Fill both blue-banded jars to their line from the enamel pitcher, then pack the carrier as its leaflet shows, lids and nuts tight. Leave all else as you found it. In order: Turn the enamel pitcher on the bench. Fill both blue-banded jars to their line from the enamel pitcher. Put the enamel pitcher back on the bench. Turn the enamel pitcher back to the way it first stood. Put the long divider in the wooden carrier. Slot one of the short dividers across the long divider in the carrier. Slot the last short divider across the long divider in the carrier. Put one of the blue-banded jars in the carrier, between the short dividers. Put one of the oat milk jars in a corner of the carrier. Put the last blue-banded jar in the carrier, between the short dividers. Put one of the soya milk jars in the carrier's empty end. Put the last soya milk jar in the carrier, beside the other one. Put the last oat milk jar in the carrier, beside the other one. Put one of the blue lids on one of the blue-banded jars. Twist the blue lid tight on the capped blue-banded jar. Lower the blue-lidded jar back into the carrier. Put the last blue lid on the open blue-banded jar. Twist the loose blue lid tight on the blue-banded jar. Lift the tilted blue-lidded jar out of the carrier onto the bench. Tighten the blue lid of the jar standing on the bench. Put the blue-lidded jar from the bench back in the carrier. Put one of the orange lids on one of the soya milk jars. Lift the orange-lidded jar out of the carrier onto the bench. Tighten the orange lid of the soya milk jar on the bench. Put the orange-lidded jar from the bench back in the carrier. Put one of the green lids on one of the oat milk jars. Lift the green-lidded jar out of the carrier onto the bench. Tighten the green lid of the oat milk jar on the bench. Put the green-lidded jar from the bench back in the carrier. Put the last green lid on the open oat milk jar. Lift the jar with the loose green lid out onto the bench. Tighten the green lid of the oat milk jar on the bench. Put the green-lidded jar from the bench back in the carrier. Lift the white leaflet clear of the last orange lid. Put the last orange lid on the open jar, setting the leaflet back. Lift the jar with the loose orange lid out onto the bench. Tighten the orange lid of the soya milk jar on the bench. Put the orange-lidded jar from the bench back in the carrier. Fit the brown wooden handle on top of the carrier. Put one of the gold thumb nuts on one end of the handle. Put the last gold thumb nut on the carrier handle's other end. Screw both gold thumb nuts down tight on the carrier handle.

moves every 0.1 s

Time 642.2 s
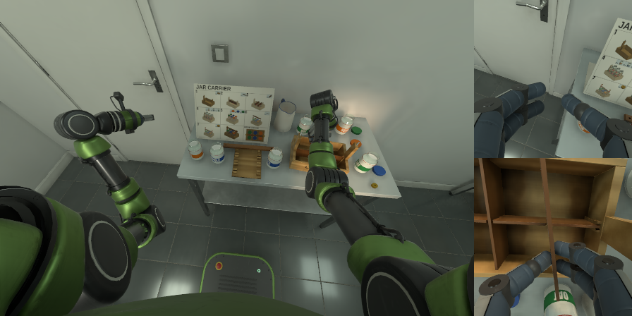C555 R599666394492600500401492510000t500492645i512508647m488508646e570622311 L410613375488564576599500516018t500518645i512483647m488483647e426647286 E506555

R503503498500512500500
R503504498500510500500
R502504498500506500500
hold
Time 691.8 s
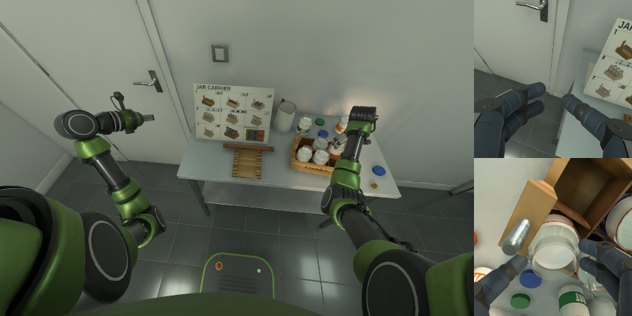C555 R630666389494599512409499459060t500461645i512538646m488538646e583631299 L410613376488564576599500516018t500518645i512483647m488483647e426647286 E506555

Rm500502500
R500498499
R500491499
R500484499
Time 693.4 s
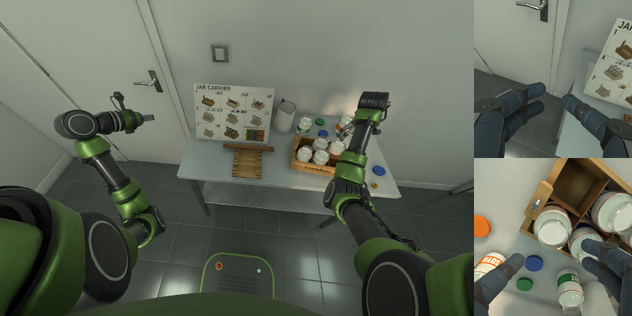C555 R630648389494599512409500459064t500459646i512540646m488540646e585626303 L410613376488564576599500516018t500518645i512483647m488483647e426647286 E506555

R500441499
R500451499
R500463499
R500479499
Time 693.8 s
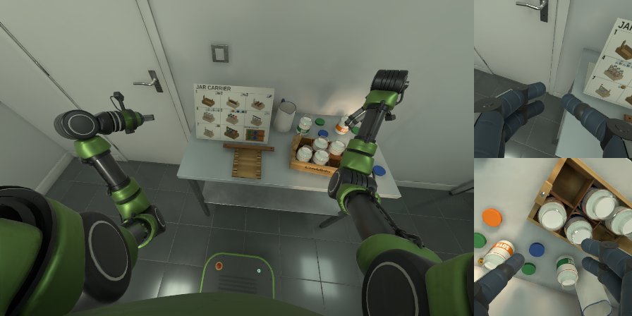C555 R630630389494599512409500459064t500459646i512540646m488540646e587620308 L410613376488564576599500516018t500518645i512483647m488483647e426647286 E506555

hold
hold
R500499498
hold
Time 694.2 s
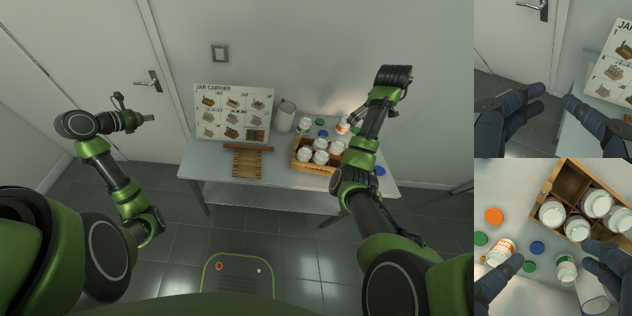C555 R630628389494599512409499459064t500459646i512540646m488540646e588619309 L410613376488564576599500516018t500518645i512483647m488483647e426647286 E506555

hold
B502495500
B506485500
B511474500
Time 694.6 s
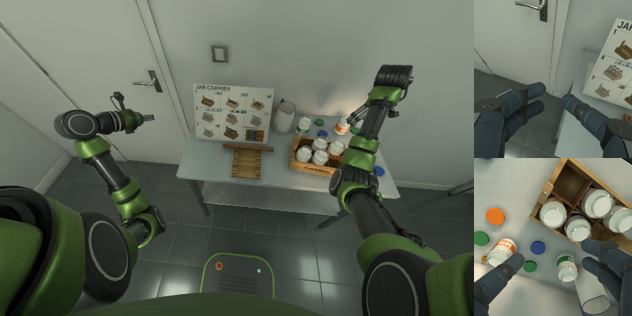C555 R631627389495599512409500459064t500459646i512540646m488540646e590619309 L411614376488564576599499516018t500518645i512483647m488483647e428647287 E506555

B516464500
B520455500
B523447500
B525441500
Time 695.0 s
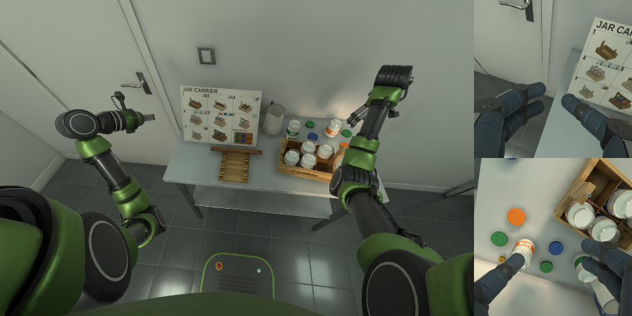C555 R631628390494599512409499459064t500459646i512540646m488540646e589618309 L411613376488564576599500516018t500518645i512483647m488483647e427647286 E506555

B526437500
B527436500
B527436500
B527438500
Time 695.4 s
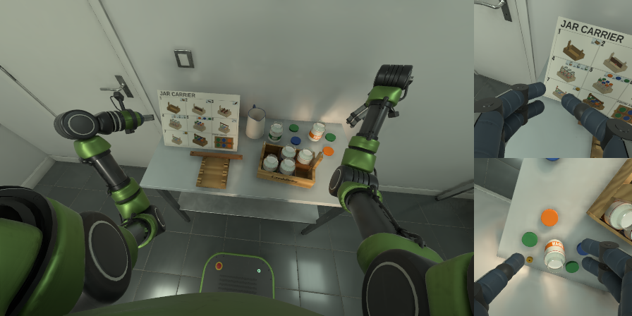C555 R630628389494599512409499459064t500459646i512540646m488540646e588619309 L410613376488564576599500516018t500518645i512483647m488483647e426647286 E506555

B525442500
B523448500
B519455500
B515464500
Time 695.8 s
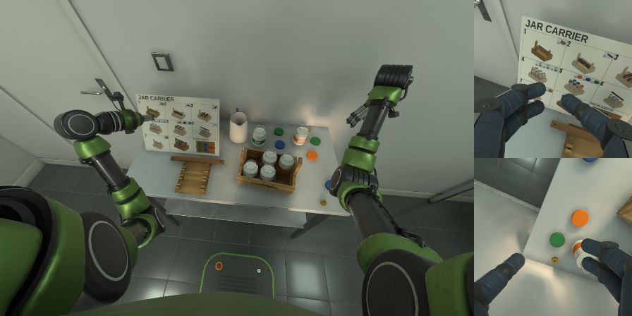C555 R630628389494599512409499459064t500459646i512540646m488540646e586619308 L410613375487564576599500516018t500518645i512483647m488483647e425647285 E506555

B511475500
B506486500
hold
hold
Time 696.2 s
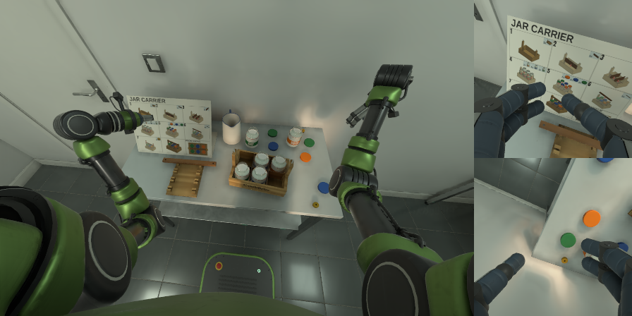C555 R629628389494599512409499459064t500459646i512540646m488540646e586619308 L410613375487564576599500516018t500518645i512483647m488483647e424647285 E506555

hold
hold
hold
hold
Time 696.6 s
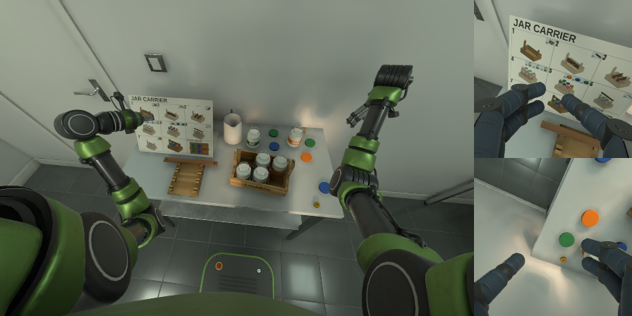C555 R630628389494599512409499459064t500459646i512540646m488540646e588619309 L410613376488564576599500516018t500518645i512483647m488483647e426647286 E506555

hold
hold
hold
hold
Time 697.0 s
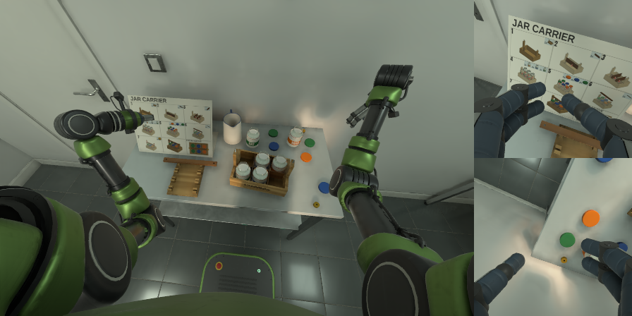C555 R630628389494599512409499459064t500459646i512540646m488540646e588619308 L410613375488564576599500516018t500518645i512483647m488483647e426647286 E506555

hold
hold
E493496
E471483
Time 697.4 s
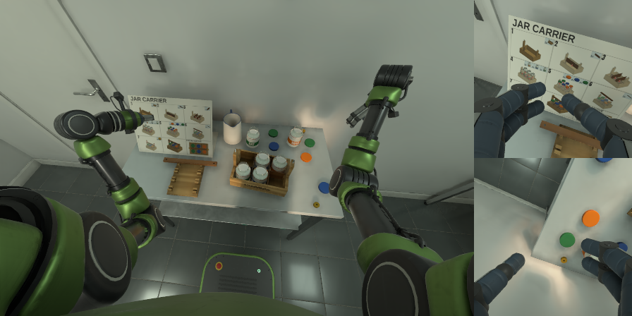C555 R630628390494599512409499459064t500459646i512540646m488540646e587619309 L410613375487564576599500516018t500518645i512483647m488483647e426647286 E506555

E440466
E414452
E407448
E424457
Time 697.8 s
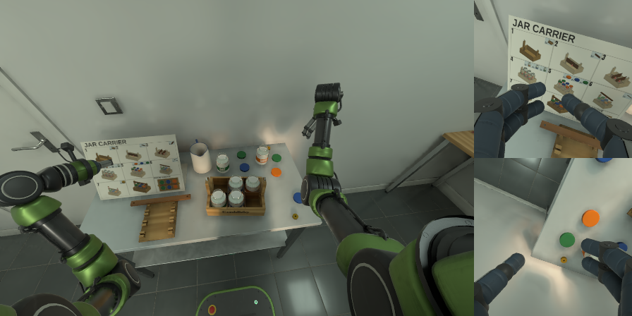C546 R581631417491599510424499435064t500459646i512540646m488540646e563621328 L374616342467564569590500543018t500518645i512483647m488483647e414649260 E489546

hold
hold
hold
hold
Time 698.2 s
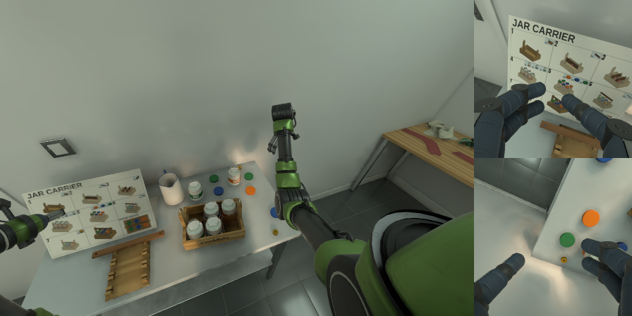C541 R550632426490599508435499424064t500459646i512540646m488540646e547623335 L358618319456564563582500557018t500518645i512483647m488483647e411651245 E480541

hold
hold
hold
R491504499500497500500t500498500i500502500m500502500
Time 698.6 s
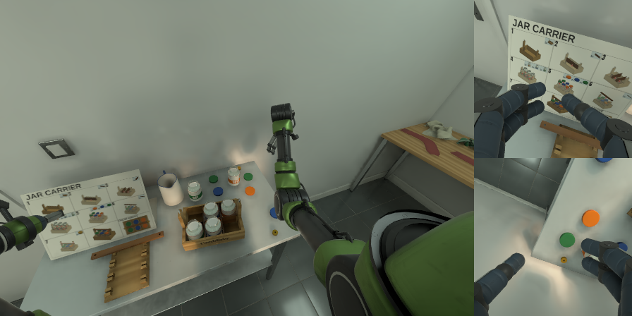C541 R550632426489599508436499424064t500459646i512540646m488540646e547623335 L358618319456564563582500557018t500518645i512483647m488483647e411651245 E480541

R480511499500494500500
R463521500500489500500
R450528500500486500500
R440533501500483500500
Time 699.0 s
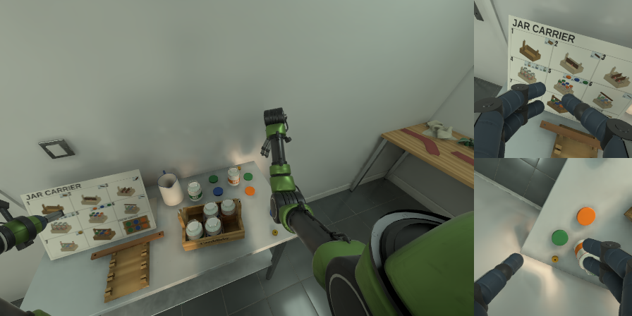C541 R540638427489599507444499417067t500457646i512541646m488542646e543625333 L358618319456564563582500557018t500518645i512483647m488483647e411651245 E480541

R435535501500482500500
R434537501500481500500
R434537500501481501500
R436536500501481501500
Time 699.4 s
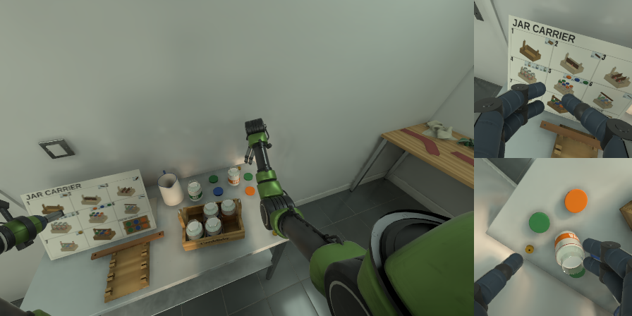C541 R517651427488599504463499407067t500457646i512541646m488542646e534628330 L358618319456564563582500557018t500518645i512483647m488483647e411651245 E480541

R440533500502482501500
R451527500502486501500
R464519500501490501500
R481511499
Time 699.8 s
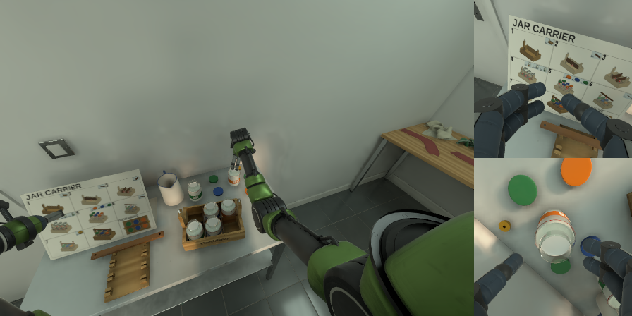C541 R499661428487599503481500402067t500457646i512541646m488542646e528628329 L358618319456564563582500557018t500518645i512483647m488483647e411651245 E480541

hold
R499500499501499501500
hold
hold
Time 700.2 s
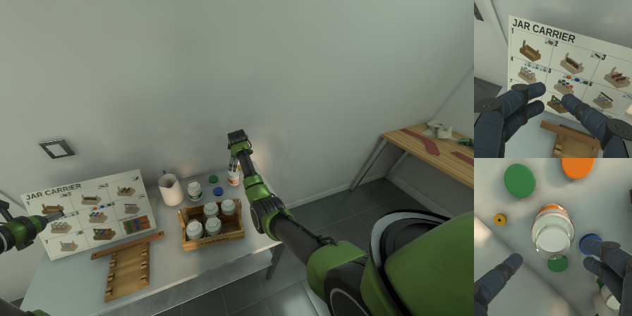C541 R497663428486599503483500401067t500457646i512541646m488542646e527628328 L358618318456564563582500557018t500518645i512483647m488483647e411651245 E480541

R501508499t500501500i500499500m500499500
R501517499t500505500i500496500m500496500
R501524499t500501500i500499500m500499500
R501523499t500506499i500495500m500495500
